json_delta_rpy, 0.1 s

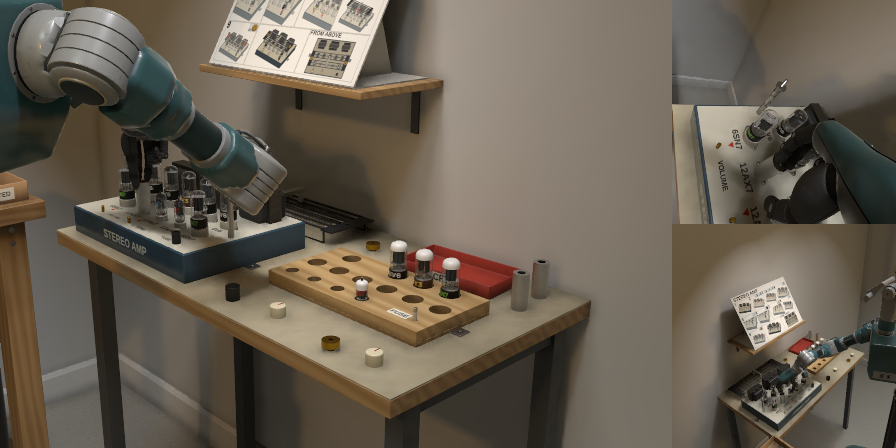R 504 109 932, 0 1 -100, 93 37 1, 38, tips 15 20 125, 24 73 125, 6 73 125, -10 40 66, -22 39 59. Base. Camera -825 -877 1361, 87 38 -31, 40 -92 1

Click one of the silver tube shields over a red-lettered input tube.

{"arm": {"position": {"x": -0.1, "y": -0.3, "z": 1.5}, "grip": 0.46, "index": {"index_x": -0.5, "index_y": 1.1, "index_z": 0.4}}}
